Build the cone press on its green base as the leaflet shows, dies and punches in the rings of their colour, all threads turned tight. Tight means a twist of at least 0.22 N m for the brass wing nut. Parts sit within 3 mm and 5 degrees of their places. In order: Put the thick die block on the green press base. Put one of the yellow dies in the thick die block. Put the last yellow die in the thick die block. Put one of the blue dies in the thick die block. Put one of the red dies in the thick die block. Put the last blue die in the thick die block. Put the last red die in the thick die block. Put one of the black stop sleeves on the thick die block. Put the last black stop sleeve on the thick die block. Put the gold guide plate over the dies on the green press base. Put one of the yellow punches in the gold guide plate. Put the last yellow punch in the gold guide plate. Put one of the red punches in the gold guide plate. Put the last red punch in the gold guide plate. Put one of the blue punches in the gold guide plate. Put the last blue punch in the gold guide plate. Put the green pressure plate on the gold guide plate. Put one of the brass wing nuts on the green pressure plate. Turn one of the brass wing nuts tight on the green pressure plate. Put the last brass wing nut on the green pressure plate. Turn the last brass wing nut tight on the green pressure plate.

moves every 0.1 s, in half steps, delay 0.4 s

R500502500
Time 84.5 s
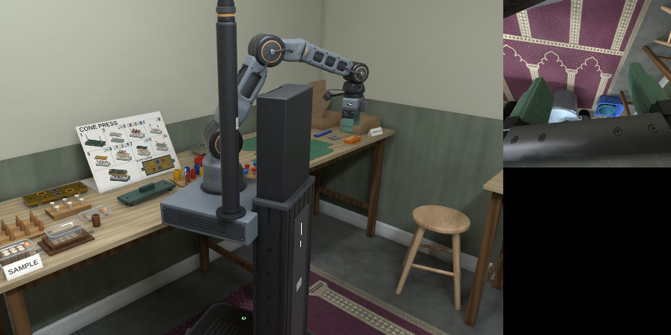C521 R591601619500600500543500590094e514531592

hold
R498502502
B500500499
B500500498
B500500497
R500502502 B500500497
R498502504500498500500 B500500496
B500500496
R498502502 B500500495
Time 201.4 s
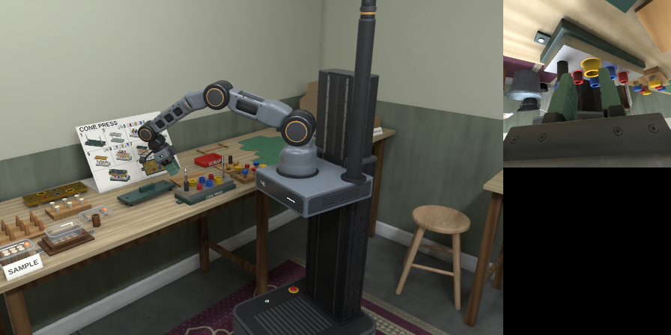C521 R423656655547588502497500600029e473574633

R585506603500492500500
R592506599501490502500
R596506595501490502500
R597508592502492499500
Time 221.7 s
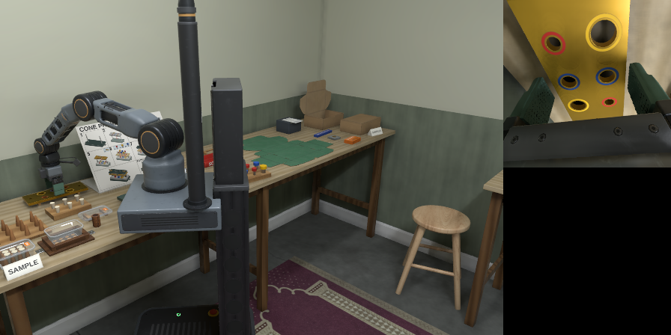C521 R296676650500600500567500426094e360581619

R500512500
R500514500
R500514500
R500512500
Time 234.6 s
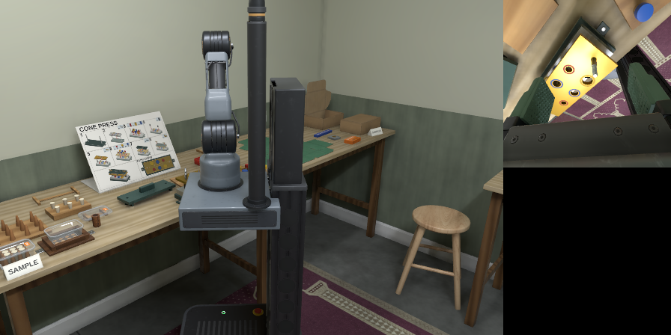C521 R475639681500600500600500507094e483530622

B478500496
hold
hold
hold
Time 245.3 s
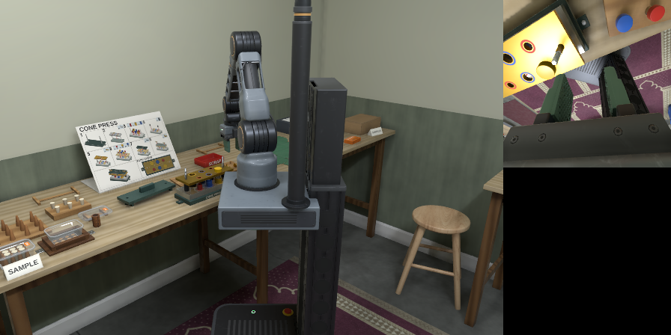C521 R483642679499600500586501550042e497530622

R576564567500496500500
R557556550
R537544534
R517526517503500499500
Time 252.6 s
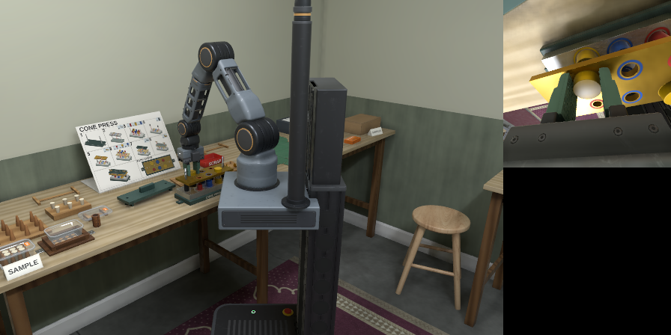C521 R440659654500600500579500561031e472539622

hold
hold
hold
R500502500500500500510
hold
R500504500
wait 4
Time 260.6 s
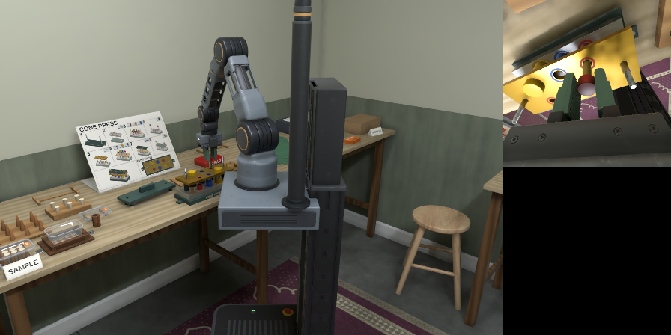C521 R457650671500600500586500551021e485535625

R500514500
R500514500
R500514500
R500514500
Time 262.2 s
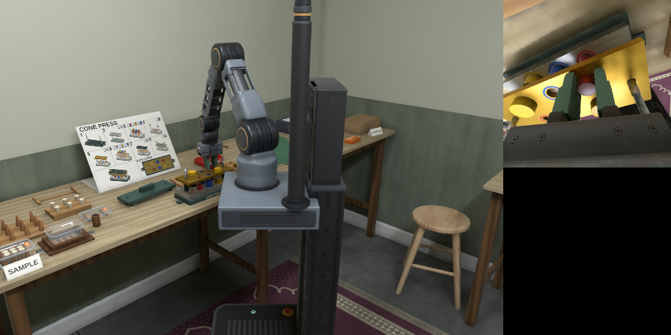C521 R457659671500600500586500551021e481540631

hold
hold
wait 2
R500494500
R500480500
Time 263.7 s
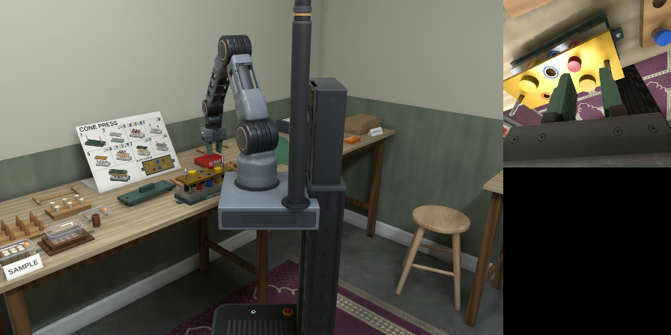C521 R463642677500600500587500550031e488533624

R584574582501504498500
R568570566
R547560546
R527540526
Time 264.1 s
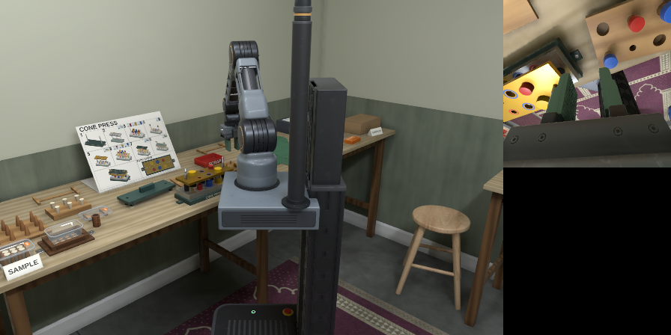C521 R484649698499600500588501547031e497542639

R511520512
hold
hold
hold
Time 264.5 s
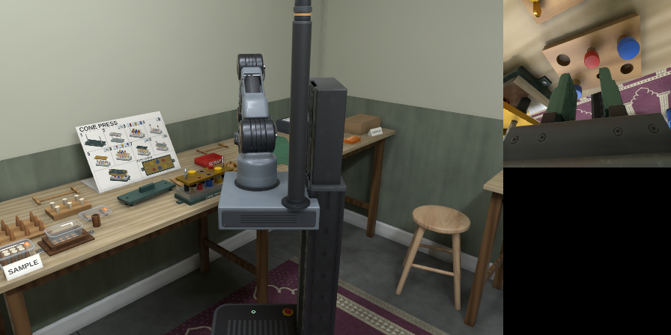C521 R495660709500600500589500546031e501551648

hold
R500518500
R501534498
R501544498
R500542500
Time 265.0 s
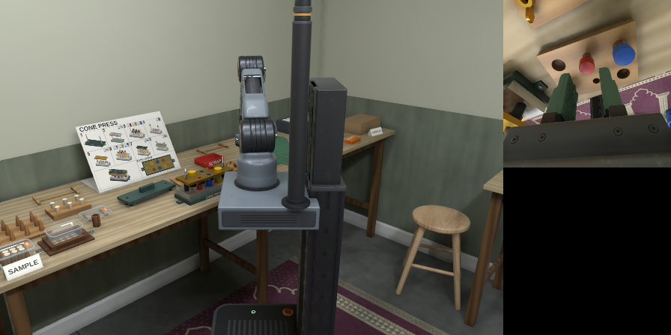C521 R495661710500600500589500546031e501553650

R500536500
R499526502
R500514500
hold
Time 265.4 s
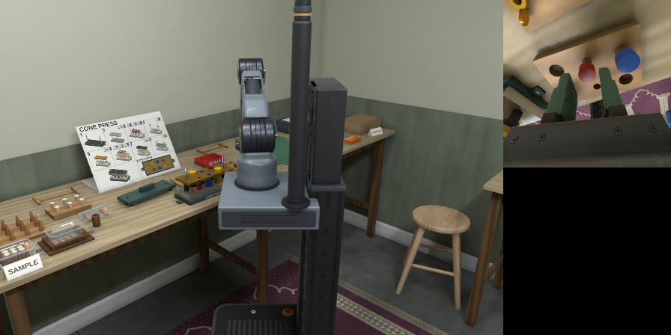C521 R495667709500600500589500546031e501556652

hold
hold
R500502500500500500469
hold
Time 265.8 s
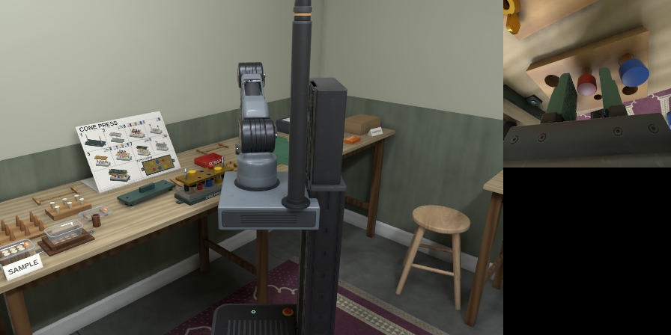C521 R495672710500600500589500546031e501560654

hold
hold
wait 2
R500490500
R500468500
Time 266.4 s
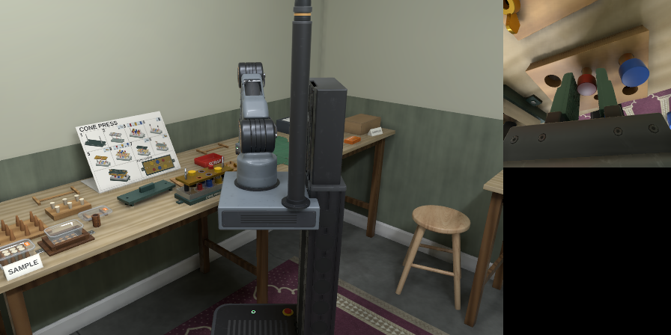C521 R495672709500600500589500546022e501560654

R497440497
R494422494
R484406480
R470394460
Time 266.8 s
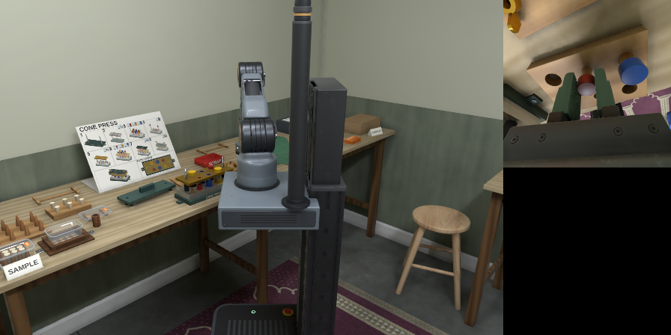C521 R495669710500600500589500546021e501558653

R453398435500498500500
R437414414
R425438400497498501500
R419458393497498501500
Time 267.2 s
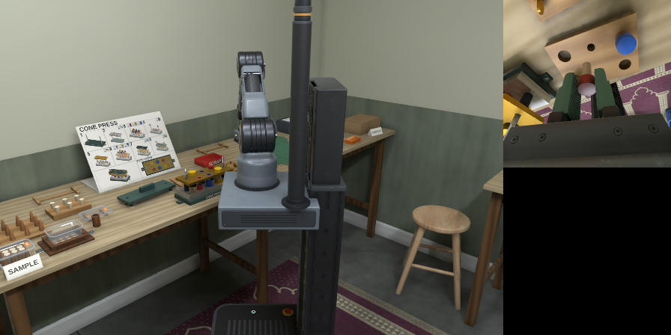C521 R493653707500600500589499546021e501549646

R416478388
R415492386498496499500
R413508385
R415520386
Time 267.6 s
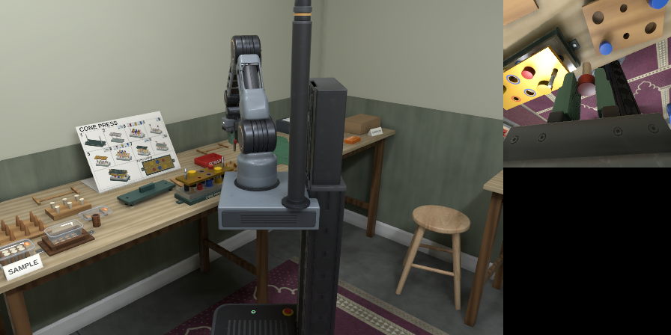C521 R478635686500600501588500548021e496532624

R419536391499498502500
R426550402
R442560423
R464558451
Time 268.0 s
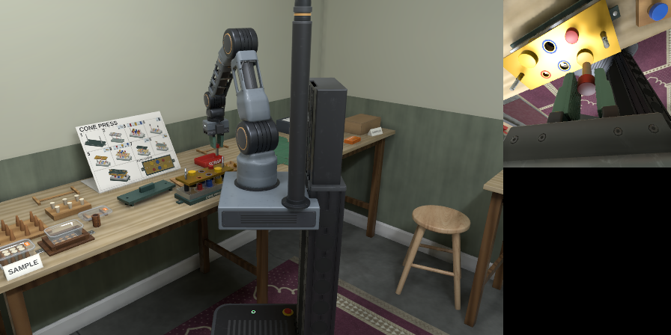C521 R463635665501600500587499549021e493527614

R483544477
R494524492
hold
hold
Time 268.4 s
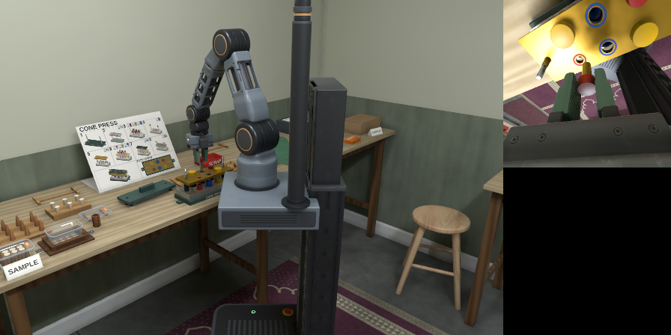C521 R450644647501600501587499550021e486528610

hold
R500504500
R500508500
R500512500
R497514501
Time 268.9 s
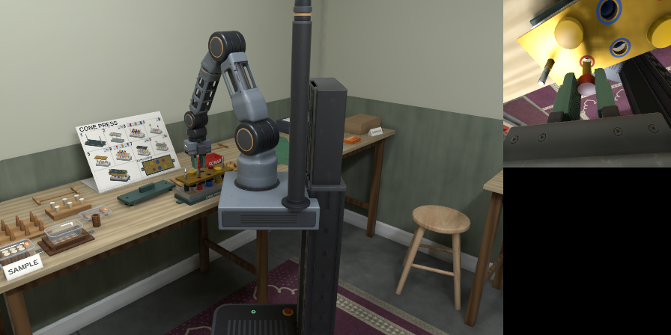C521 R448648645500600500587500550021e482530612

R500514500
R500514500
R500514500
R500514500
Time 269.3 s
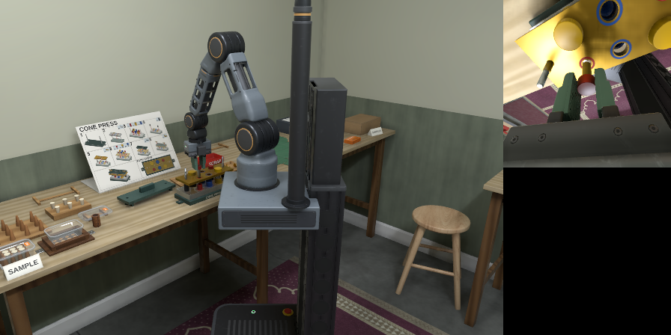C521 R448650645500600500587500550021e481530612

R500514500
R500514500
R500514500
R500514500
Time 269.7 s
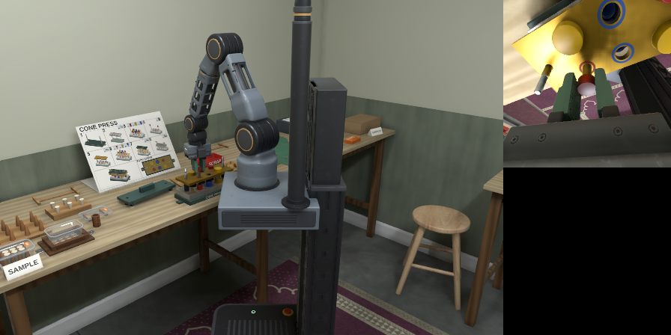C521 R448652645500600500587500550021e480531614

R500514500
R500514500
R500514500
R500514500
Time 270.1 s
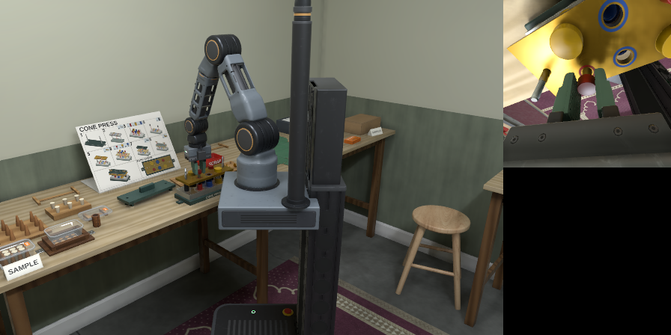C521 R448655645500600500587500550021e478532616

R500514500
R500514500
R500510500
hold
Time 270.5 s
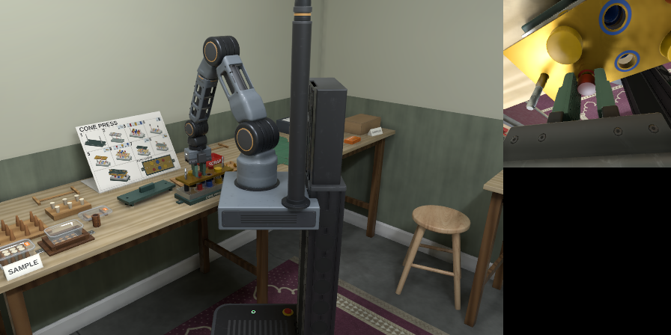C521 R448657645500600500587500550021e477534617

hold
R500504500500500500510
R500502500
hold
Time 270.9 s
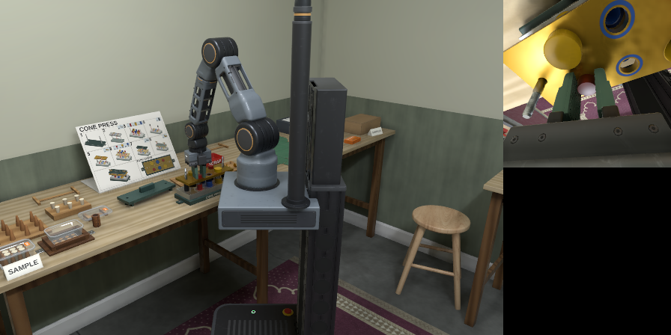C521 R448659645500600500587500550021e476535618

hold
hold
hold
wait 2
R500494500
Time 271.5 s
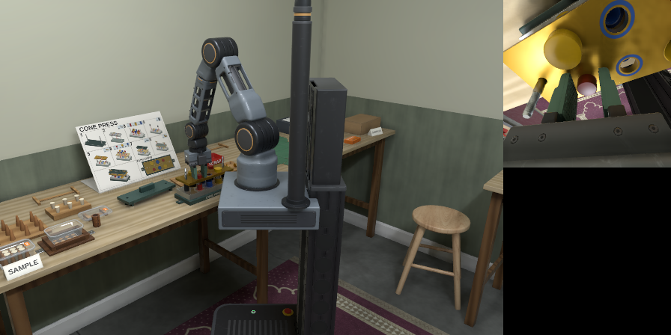C521 R448659645500600500587500550031e476535618

R500480500
R503464503
R511450510500502500500
R530444530500508500500
R555444555500512500500
R575454577498518499500
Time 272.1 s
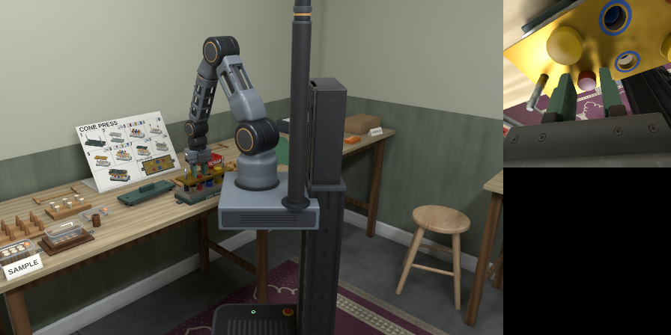C521 R448656645500600500587500550031e477534617

R588472588498520499500
R595490592500522500500
R596506595501524498500
R594522594501524498500
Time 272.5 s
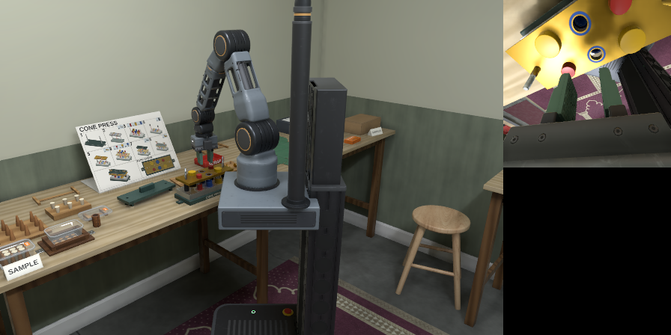C521 R456644653500600500590500544031e486529613

R593538592501524498500
R584556582503522499500
R569572569503518499500
R549578549501512498500
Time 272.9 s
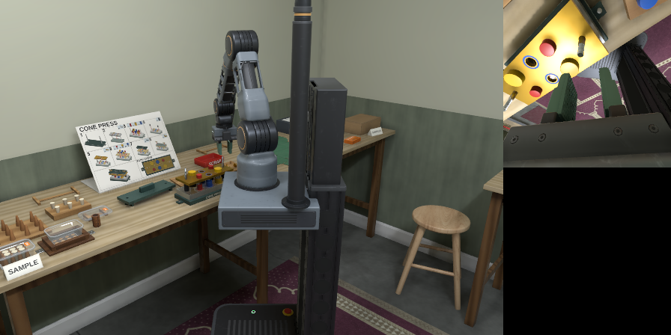C521 R475642672500600499596501529031e494529619

R527568526501508498500
R509548510
R501524503
hold
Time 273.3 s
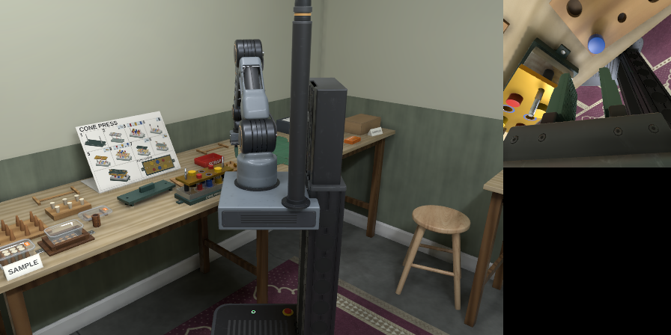C521 R491654688500600500599500515031e499538634

hold
hold
R500502500500500500506
hold
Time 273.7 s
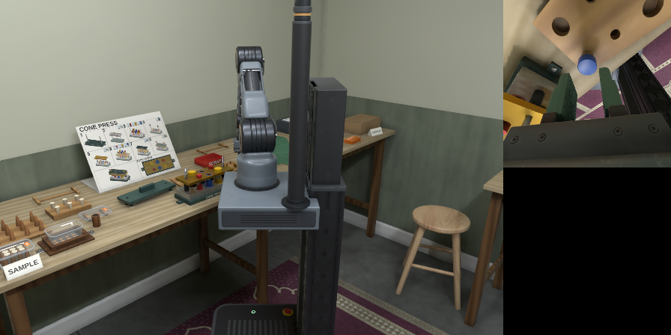C521 R493662690500600500599500513031e500544642

hold
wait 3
R500510500
R500526500
R500538500
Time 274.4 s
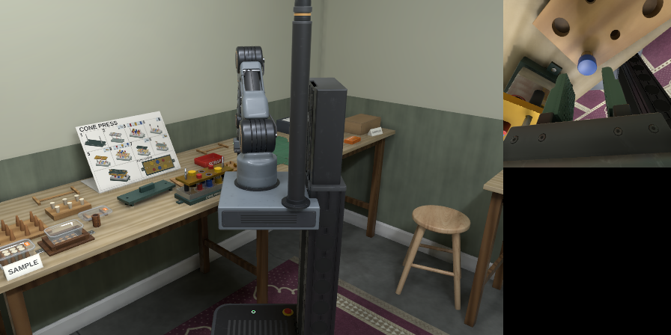C521 R493661690500600500599500513037e500544642

R500544500
R500540500
R500530500
R500518500
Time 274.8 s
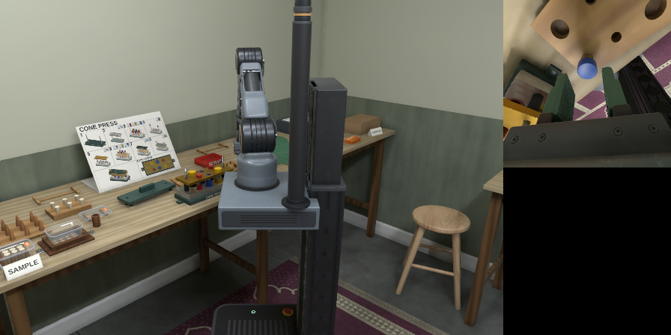C521 R493665690500600500599500513037e500545643

hold
R500504500
hold
hold
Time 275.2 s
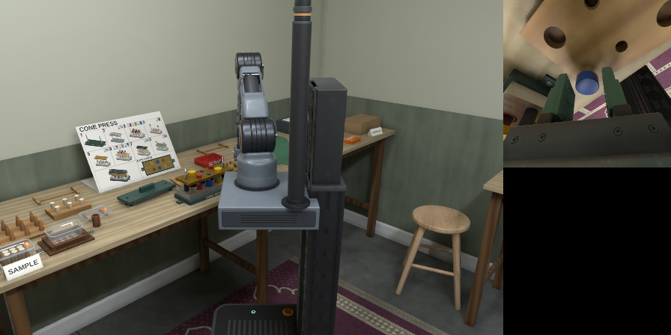C521 R493671691500600500599500513037e499550647

R500502500500500500463
hold
hold
hold
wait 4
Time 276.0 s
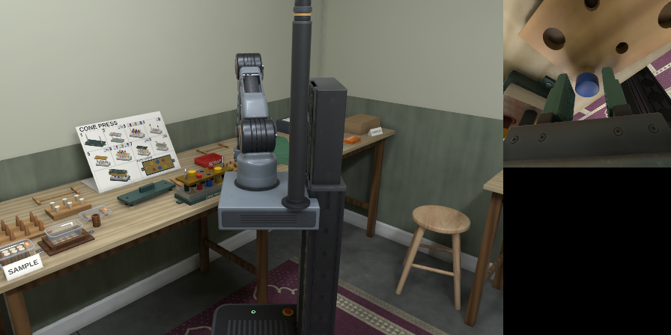C521 R493672691500600500599500513037e499551648

R500490500
R500468500
R499444497500502500500
R497428497500504500500
R489414490500510500500
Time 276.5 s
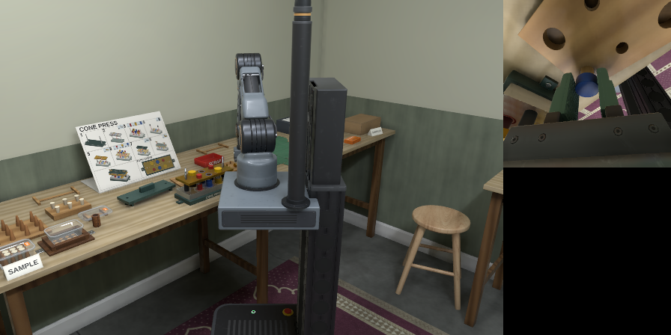C521 R493672691500600500599500513026e499551648

R479398480500514500500
R462394463500518500500
R444406447500520500500
R431428431497524501500
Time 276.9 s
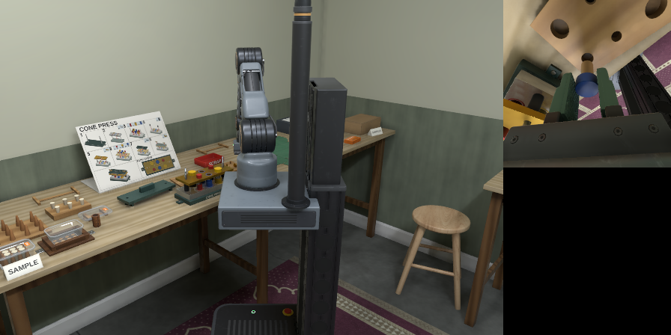C521 R493661690500600500599500511026e500544642

R420454419497524501500
R412482412499524502500
R408508411500522500500
R415534417497520501500
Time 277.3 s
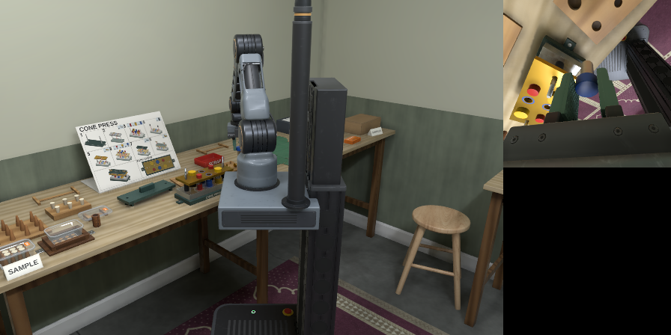C521 R486640683500600501600500499026e499532625

R427556430497516501500
R448564450499512502500
R470560470499508502500
R488544487
